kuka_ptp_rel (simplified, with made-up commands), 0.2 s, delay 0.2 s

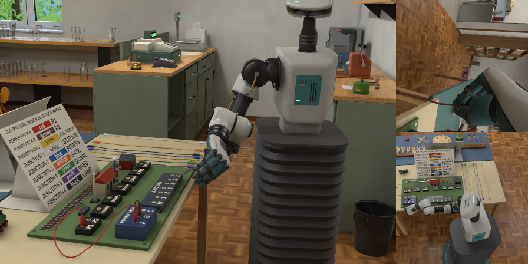R joints 8 22 130 4 -76 -42, 488 -356 934, 44 -63 -64, 81 58 -1, 0, tips 16 43 124, 22 51 126, 5 45 124, -13 47 122, -28 49 109. Torso joints 293. Base. Camera 1728 -315 1416, -96 -4 -26, -5 100 2

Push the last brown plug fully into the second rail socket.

PTP_REL {A1 2.00, A2 1.08, A3 1.13, A4 1.88, A5 -2.94, A6 0.59}
